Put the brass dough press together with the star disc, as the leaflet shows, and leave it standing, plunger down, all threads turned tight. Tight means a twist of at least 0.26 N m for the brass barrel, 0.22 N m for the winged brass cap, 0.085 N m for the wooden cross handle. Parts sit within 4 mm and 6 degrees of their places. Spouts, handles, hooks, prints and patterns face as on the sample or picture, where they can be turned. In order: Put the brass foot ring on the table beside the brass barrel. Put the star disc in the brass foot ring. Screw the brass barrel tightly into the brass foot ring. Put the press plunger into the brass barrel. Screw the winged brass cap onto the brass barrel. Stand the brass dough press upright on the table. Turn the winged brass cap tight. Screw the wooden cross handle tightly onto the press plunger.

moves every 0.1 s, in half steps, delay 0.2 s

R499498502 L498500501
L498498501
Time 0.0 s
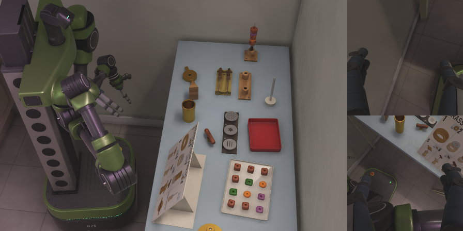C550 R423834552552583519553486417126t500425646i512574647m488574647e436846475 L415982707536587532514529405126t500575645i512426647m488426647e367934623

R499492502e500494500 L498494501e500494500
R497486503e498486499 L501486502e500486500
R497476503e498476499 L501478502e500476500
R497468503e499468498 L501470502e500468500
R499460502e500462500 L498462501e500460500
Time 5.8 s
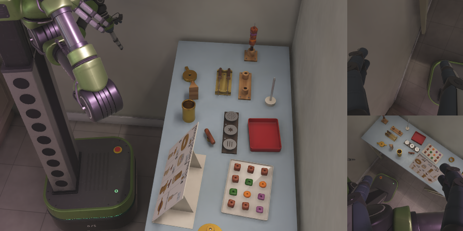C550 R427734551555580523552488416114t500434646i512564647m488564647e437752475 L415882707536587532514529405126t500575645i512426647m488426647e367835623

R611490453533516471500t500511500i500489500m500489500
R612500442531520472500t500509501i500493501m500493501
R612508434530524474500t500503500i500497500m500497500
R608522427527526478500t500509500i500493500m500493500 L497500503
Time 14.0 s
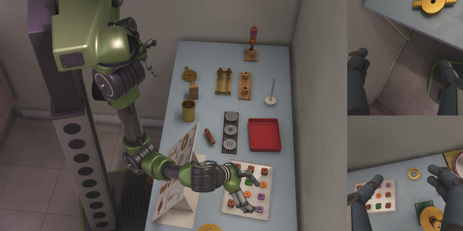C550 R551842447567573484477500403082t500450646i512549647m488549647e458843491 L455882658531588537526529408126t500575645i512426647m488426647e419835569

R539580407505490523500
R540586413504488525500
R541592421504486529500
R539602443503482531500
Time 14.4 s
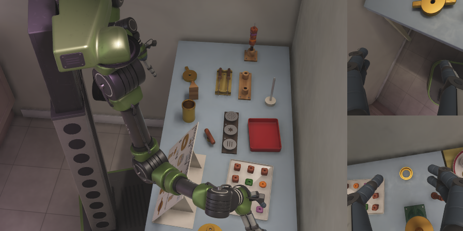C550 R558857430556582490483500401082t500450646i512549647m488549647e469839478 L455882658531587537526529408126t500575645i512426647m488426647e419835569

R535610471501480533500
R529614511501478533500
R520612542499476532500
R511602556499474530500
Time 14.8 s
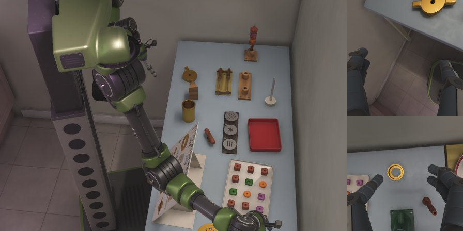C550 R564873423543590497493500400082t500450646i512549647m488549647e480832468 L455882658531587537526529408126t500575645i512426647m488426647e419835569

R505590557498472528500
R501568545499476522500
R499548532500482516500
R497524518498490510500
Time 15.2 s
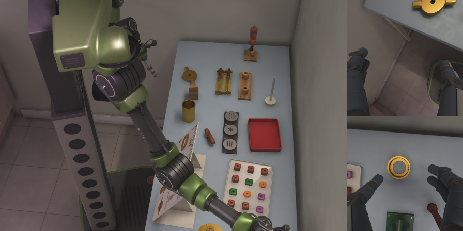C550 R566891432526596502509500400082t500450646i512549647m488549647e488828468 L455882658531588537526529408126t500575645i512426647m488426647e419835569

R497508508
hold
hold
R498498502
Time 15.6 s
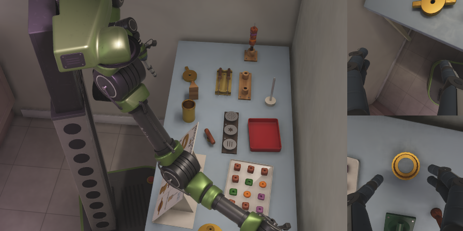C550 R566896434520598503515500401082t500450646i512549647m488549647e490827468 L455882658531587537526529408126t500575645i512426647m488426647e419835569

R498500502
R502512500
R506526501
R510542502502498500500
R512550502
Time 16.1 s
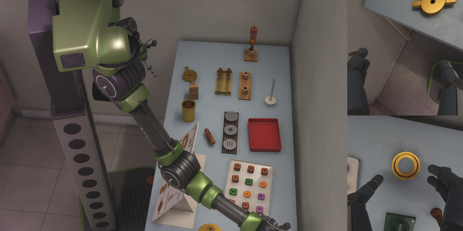C550 R566898434520598503515500401082t500450646i512549647m488549647e491826468 L455882658531587537526529408126t500575645i512426647m488426647e419835569

R512546502
R508536503
R504520503
hold
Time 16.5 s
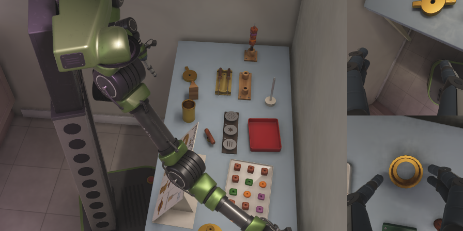C550 R568906434520598504516501401082t500450646i512549647m488549647e496821464 L455882658531587537526529408126t500575645i512426647m488426647e419835569

R498500502
hold
hold
R498498502498502498500t500508500i500492500m500492500
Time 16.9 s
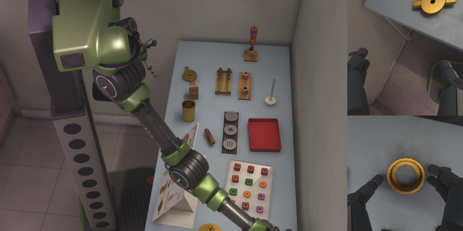C550 R569908435520598504516501401082t500450646i512549647m488549647e497820464 L455882658531587537526529408126t500575645i512426647m488426647e419835569

R498500502t500512500i500488500m500488500
Rt500512500i500488500m500488500
Rt500507500i500494500m500494500
Rt500503500i500498500m500498500
Rt500507499i500495499m500495499
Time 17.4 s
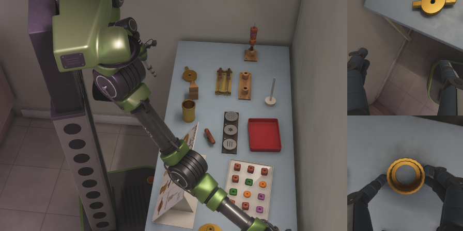C550 R569908435521598503515500401065t500459646i512540647m488540647e496821464 L455882658531587537526529408126t500575645i512426647m488426647e419835569

Rt500511498i500493499m500492499
hold
Rt500512498i500490499m500490499
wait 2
R498492500 L498496502
R498480500e502482498 L498484502e498484500
R498462500e502464498 L498466502e498466500
R498442502e500450500 L498448502e498450500
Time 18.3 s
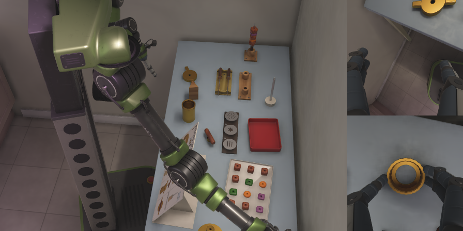C550 R569907435521598503515500401063t500460645i512540647m488540647e496821465 L455882658531588537526529408126t500575645i512426647m488426647e419834569

R498430502e495450503 L498436502e498446500
R497432504e495452503 L498436502e498446500
R498438502e500448500 L498442502e498448500
R498444502e502446498 L498450502e500448500
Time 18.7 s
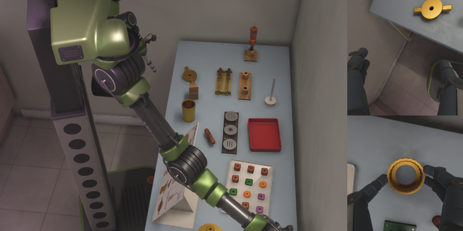C550 R569897434521598503515500401063t500460645i512540647m488540647e495813465 L455872658531587537526530408126t500575645i512426647m488426647e419826569

R498446500e503444496 L498452502e500448500
R498456502e507440495 L498462502e498446498
R498470502e507454493 L496476501e498462498
hold
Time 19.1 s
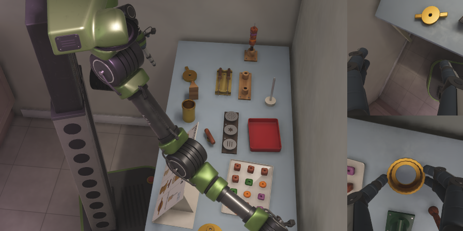C550 R569889434521598503515500401063t500460645i512540647m488540647e495804465 L455863658531587537526530408126t500575645i512426647m488426647e419817569

R498494502
hold
hold
hold
R490496525
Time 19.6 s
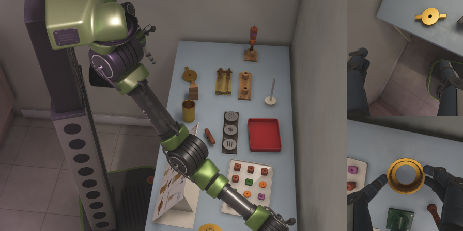C550 R569888434521598503515500401063t500460645i512540647m488540647e496801464 L455862658531588537526529408126t500575645i512426647m488426647e419814569

R484498550
R475498585
R469498607
R464498624
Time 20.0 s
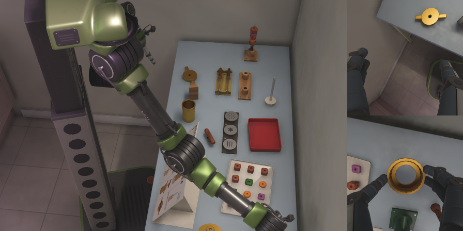C550 R567888443521598503515500401063t500460645i512540647m488540647e491807470 L455862658531587537526530408126t500575645i512426647m488426647e419814569

R462500630
R462500630
R462502630
R463500632
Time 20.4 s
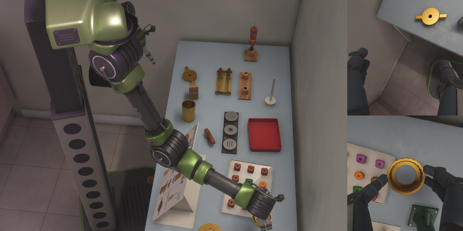C550 R561888465521598502515499401063t500460645i512540647m488540647e478817485 L455862658531588537526529408126t500575645i512426647m488426647e419814569

R463502632
R461500632
R461500632
R461500632
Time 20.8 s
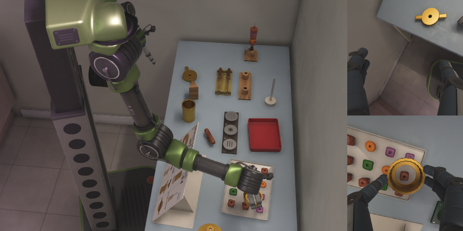C550 R555889485521598502515499401063t500460645i512540647m488540647e466822495 L455862658531588537526529408126t500575645i512426647m488426647e419814569

R461502632
R464502630
R462502630
R464502630
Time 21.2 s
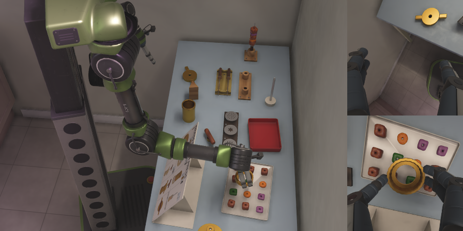C550 R549889507521598502515499401063t500460645i512540647m488540647e455824501 L455862658531588537526529408126t500575645i512426647m488426647e419814569

R462502630
R462502630
R462500630
R462500630
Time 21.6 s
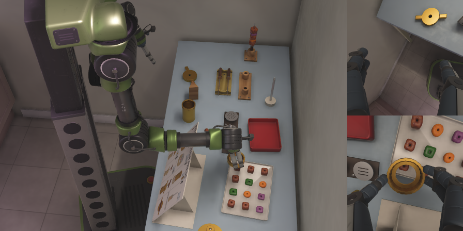C550 R542890532521598502515499401063t500460645i512540647m488540647e449824503 L455862658531588537526529408126t500575645i512426647m488426647e419814569

R464500630
R464502630
R464502630
R464502630
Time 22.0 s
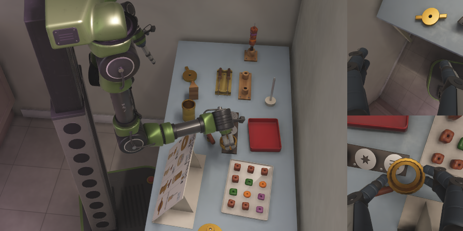C550 R536891554521598502515499401063t500460645i512540647m488540647e448824503 L455862658531588537526529408126t500575645i512426647m488426647e419814569

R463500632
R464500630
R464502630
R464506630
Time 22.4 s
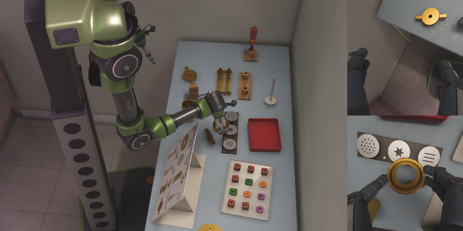C550 R530892577521598502515499401063t500460645i512540647m488540647e452824506 L455862658531588537526529408126t500575645i512426647m488426647e419814569

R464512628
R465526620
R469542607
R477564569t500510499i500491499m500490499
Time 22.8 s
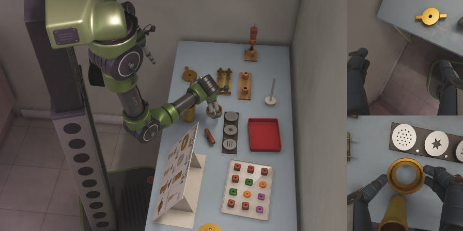C550 R525894596521598502515499401052t500466644i512535646m488536646e458823515 L455862658531588537526529408126t500575645i512426647m488426647e419814569

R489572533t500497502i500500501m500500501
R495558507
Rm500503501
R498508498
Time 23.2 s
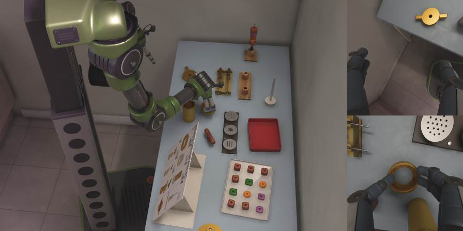C550 R523905605521598502515499401044t500469645i512530646m488531646e463821523 L455862658531588537526529408126t500575645i512426647m488426647e419814569

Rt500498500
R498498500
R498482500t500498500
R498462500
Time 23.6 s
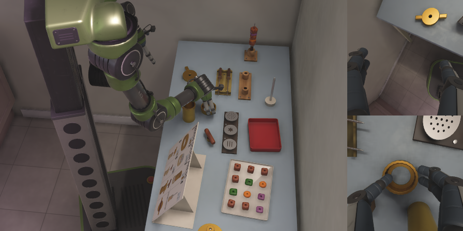C550 R522906605521598503515500401047t500468645i512531647m488532647e463821523 L455862658531588537526529408126t500575645i512426647m488426647e419814569

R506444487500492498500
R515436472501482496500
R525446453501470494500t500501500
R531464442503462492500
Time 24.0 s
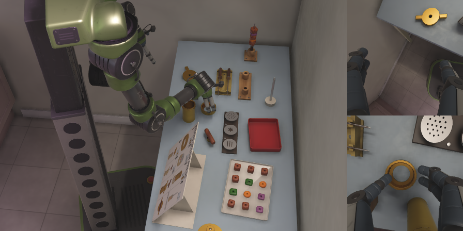C550 R523899604522597504519500402049t500466645i512531647m488532647e461822520 L455862658531588537526529408126t500575645i512426647m488426647e419814569

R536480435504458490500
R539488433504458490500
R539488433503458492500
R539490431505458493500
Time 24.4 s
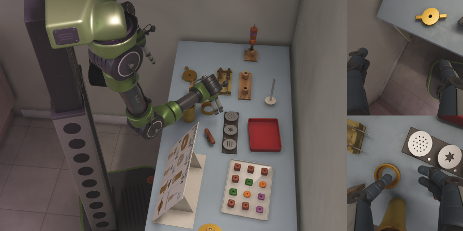C550 R530894593525596511541500409048t500467645i512531647m488532647e460823515 L455862658531588537526529408126t500575645i512426647m488426647e419814569

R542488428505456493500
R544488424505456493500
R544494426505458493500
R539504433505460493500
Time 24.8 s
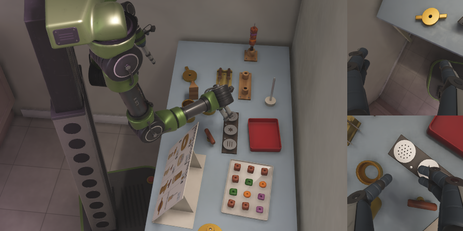C550 R538892580525594522565500424048t500467645i512531647m488532647e462823512 L455862658531588537526529408126t500575645i512426647m488426647e419814569

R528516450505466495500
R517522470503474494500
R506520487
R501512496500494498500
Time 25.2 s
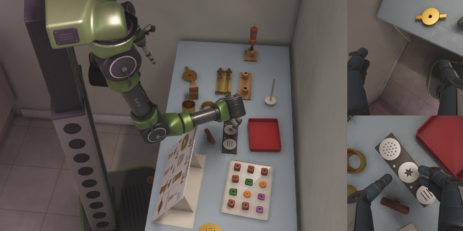C550 R543894572523593529578500437048t500467645i512531647m488532647e467822511 L455862658531588537526529408126t500575645i512426647m488426647e419814569

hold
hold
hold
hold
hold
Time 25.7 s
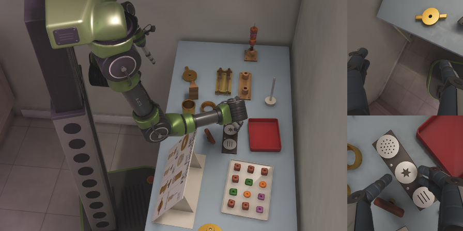C550 R543896572523593530580500439048t500467645i512531647m488532647e467822511 L455862658531588537526529408126t500575645i512426647m488426647e419814569

R498500500
R498500498
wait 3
R500504502493500505500t500498500i500502500m500501500
R501510504486500510500t500490500i500510500m500510500
R503518509477498519500t500490500i500511500
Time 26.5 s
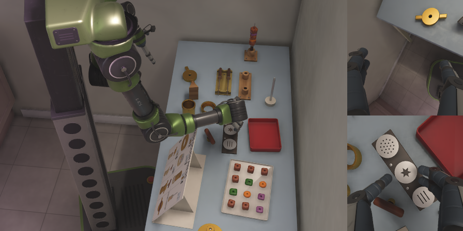C550 R543896572522593529580500439048t500467645i512532647m488532647e468821512 L455862658531588537526529408126t500575645i512426647m488426647e419814569

R505526509470498524500t500492500i500508500
R506532511466500525500
R505536509466500523500
R501534506471500518500
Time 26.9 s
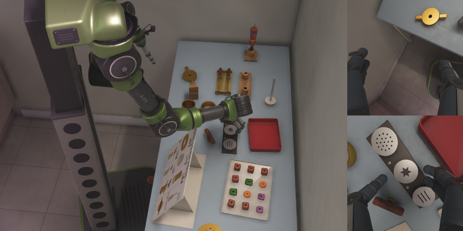C550 R544901573509599512580500440068t500457646i512542647m488542647e479817518 L455862658531588537526529408126t500575645i512426647m488426647e419814569

R499530504478500513500
R498518500
R498508500493500503500
hold
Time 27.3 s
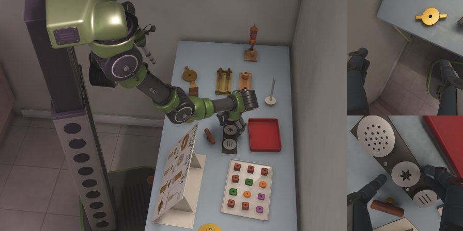C550 R544906574502600500580499440068t500457646i512542647m488542647e489811526 L455862658531588537526529408126t500575645i512426647m488426647e419814569

hold
hold
R500500500t500504500i500496500m500496500
R500502500502502498500t500512500i500488500m500488500
Rt500508500i500493500m500493500
